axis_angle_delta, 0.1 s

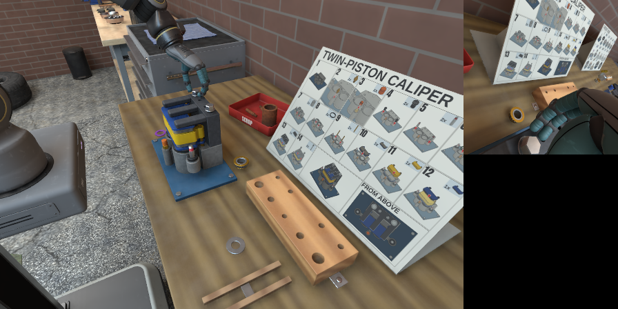R 486 50 177, 0 0 -100, 45 -89 0, 29, tips 13 18 104, 20 60 105, 6 60 105. Base. Camera 306 -563 457, 32 72 -62, 90 -43 -3

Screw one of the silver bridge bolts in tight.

position: -0.1 0.2 0.0; rotation: 0.00 0.00 1.00 37.5; gripper: 3.0; thumb: 0.0 0.0 0.0; index: 0.0 0.0 0.0; middle: 0.0 0.0 0.0
